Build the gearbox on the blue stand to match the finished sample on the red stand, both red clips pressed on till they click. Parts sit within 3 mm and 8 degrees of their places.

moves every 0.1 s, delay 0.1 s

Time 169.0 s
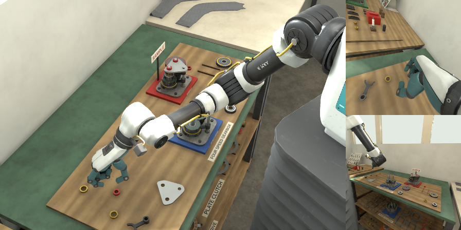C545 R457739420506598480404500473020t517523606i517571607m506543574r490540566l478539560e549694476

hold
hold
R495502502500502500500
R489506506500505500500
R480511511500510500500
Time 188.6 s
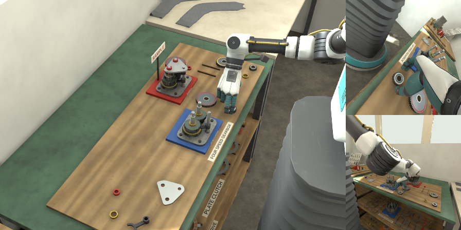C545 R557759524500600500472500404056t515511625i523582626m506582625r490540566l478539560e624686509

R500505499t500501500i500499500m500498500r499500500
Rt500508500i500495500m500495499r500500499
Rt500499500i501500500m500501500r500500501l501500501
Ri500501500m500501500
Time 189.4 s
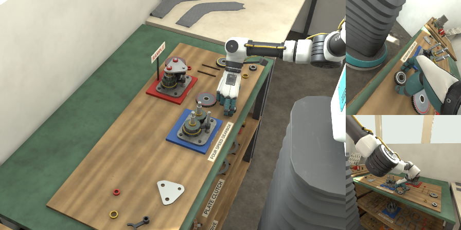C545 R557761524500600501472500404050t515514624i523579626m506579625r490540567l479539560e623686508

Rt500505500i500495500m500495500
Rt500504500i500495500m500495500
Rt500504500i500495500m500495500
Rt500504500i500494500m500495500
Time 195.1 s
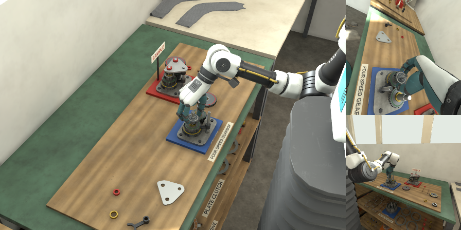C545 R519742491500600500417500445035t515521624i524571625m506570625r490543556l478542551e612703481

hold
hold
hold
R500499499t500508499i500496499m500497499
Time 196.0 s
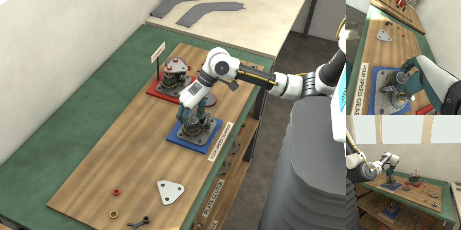C545 R519743491500600500417500445041t515517624i524574625m506573625r490543556l478542551e612703480

Rt500499500r500499502l500499501
Ri500501500r500498506l501498505
R500494499i500501500r500498505l500498504
R500486499t500501500r500498504l500499503
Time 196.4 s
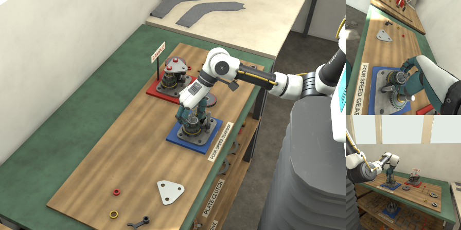C545 R519743491500600500416500445047t515516624i524577625m506577625r490541560l478540554e612703480

R500474499r500498503l501499503
R500462499r500499503l501499503
R504461511500504500500
R512472532500512500500r500500502l500500502
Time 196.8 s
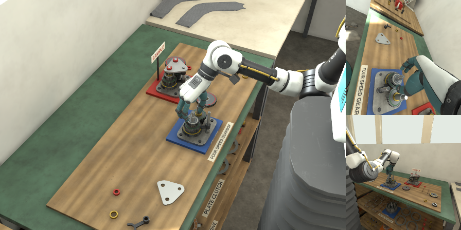C545 R519732491499600500416499445046t515516624i524577625m506577625r490539564l479538558e612701486

R519486549500519500500
R522496557499522500500r500501501
R522503559499523500500r500501501
R522507560500523500500
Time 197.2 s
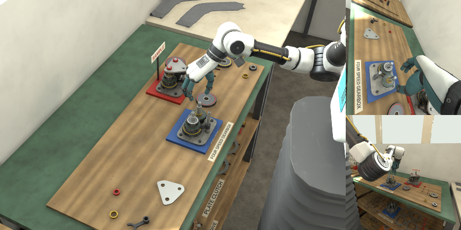C545 R527727511500600499405500469046t515516624i524577625m506577625r490540565l479539559e629686508

R521509559501523500500
R521510558501523500500
R521512559501523500500
R521514558501522501500
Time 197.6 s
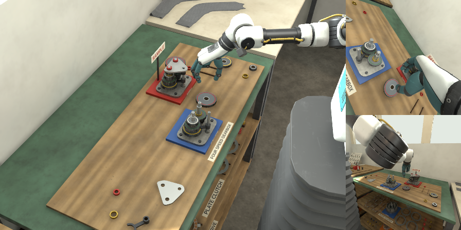C545 R536731536500600499400500501046t515516624i524577625m506577625r490540566l479539559e638670519

R522516559501522500500
R522517559501523500500
R521518557500523500500
R521519556501522500500
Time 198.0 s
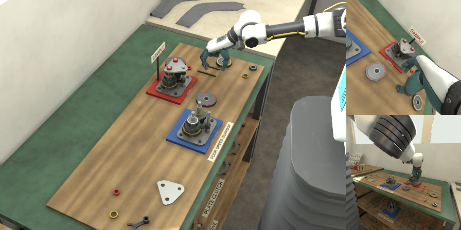C545 R545739560499600500406499533046t515516624i524577625m506577625r490540566l479539559e638668521

R521521556501522500500
R520522556501522500500
R518522551501520500500
R515518541501517499500
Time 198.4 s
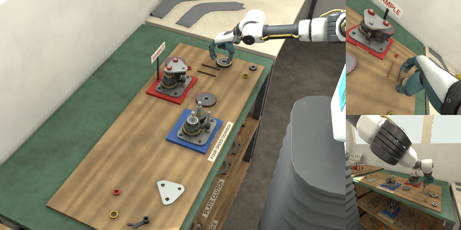C545 R554747584498600500420499560046t515516624i524577625m506577625r490540566l479539559e630675518

R511513529501512499500
R507509518501508499500
R503505508501504500500
hold
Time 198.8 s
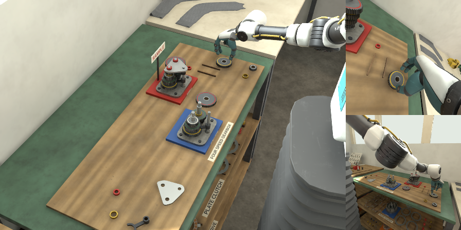C545 R558753596499600501431499572046t515516624i524577625m506577625r490540566l479539559e621678516

hold
R500498498
hold
hold
hold
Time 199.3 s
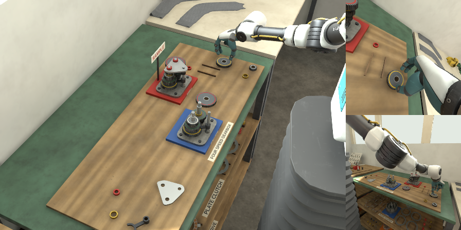C545 R558753596499600501431498572046t515516624i524577625m506577625r490540566l479539559e620678516

hold
hold
R500497497
hold
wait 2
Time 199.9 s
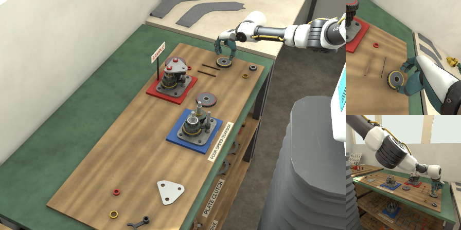C545 R558753596499600501431498572046t515516624i524577625m506577625r490540566l479539559e621678516

R500501497500501500500t500488500i500512500m500512500
R500506497t500485500i500515500m500515500
R500511497
R500514498500500499500
R500513498
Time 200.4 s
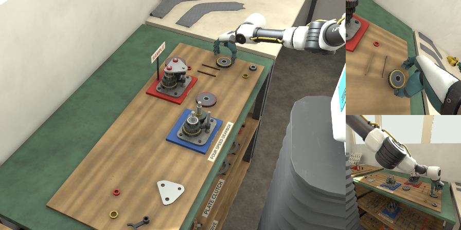C545 R558757596499600501431499573074t515503624i524591625m506591625r490540566l479539559e617680515

R500509498500500500500
R500505498
R501502498
hold
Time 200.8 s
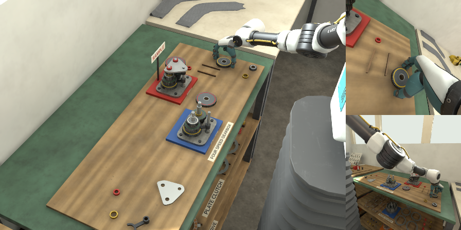C545 R558761596499600501431499573076t515501624i524592625m506592625r490540566l479539559e612681514

hold
hold
R500498498t500505500i500495500m500495500
hold
R500498497t500505500i500495500m500495500
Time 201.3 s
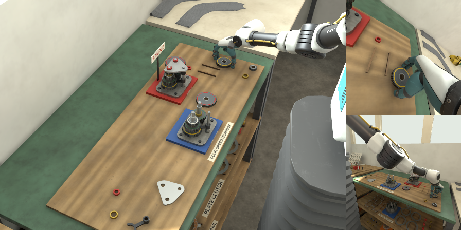C545 R558762596499600501431499573071t515504624i524589625m506589625r490540566l479539559e612681514

R500498497t500505500i500495500m500495500
Rt500505500i500495500m500495500
Rt500505500i499500500m501500500
Rt500505500i500501500m500501500
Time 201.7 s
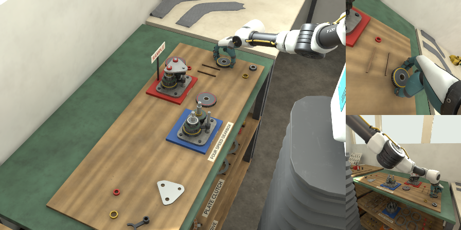C545 R558762596499600501431499573063t515508624i524586625m506586625r490540566l479539559e612681514

Rt500505500
Rt500505500
Rt501503500i500498500m500498500
Rt501510500i499495500m500495500r500500498l500501499
Rt501516499i499492500m500491499r500500497l501500497
Rt501518499i499492500m500491499r500500497l501501497
Rt501519498i500491500m500491499r500500497
Rr500500497l501501498
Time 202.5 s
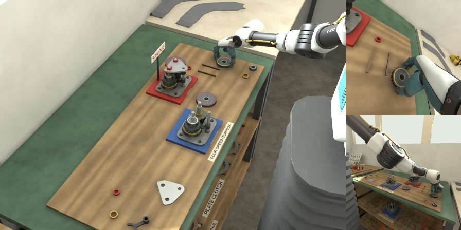C545 R558762596499600501431499573059t515511625i524584626m506585625r490540563l479539556e612681514

Rr500500497l500500498
Rm500491498r500500497l500500498
hold
Rr500501497l500501498
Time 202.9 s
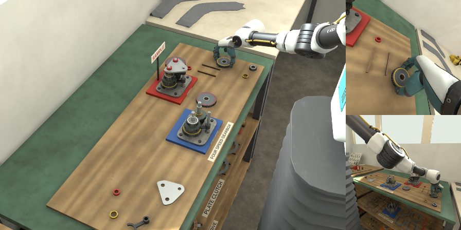C545 R558762596499600500431499573059t515511624i524584626m506584625r490540559l479540554e612681514

hold
R500498498
R500495498r499501499l500501499
R500491498
R500482498
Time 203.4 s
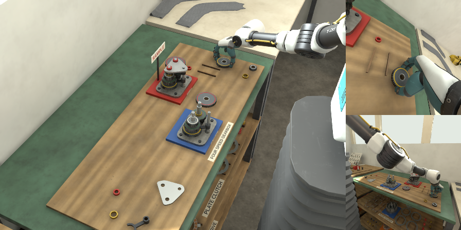C545 R558761596499600500432499573059t515511624i524584626m506584625r490541557l478541552e613681514

R499474495501499500500i499491499r500502499
R495469483501496500500
R490470468500494500500
R485470453500491500500
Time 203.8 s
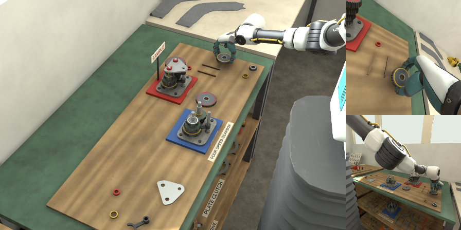C545 R557753592500600501429499571059t515511625i524584625m506584625r490543556l478542551e627678516

R482470443499488500500
R480471439499487500500
R479472438499487500500
R478474437499486501500
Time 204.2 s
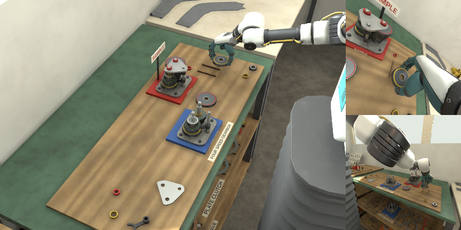C545 R549742570500600501419499559059t515511625i524584625m506584625r490543556l478542551e639671518

R478475437499486501500
R478477437500486500500
R478479438500486500500
R477481436499486500500
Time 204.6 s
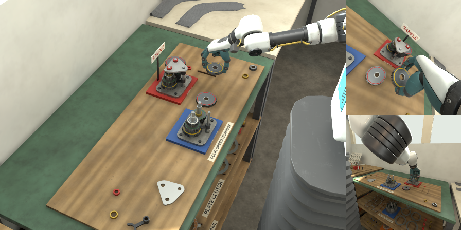C545 R541733544499600501409499542059t515511625i524584625m506584625r490543556l478542551e641673516

R477483435499486500500
R477485436500486500500
R477488437500486500500
R480496446499489500500
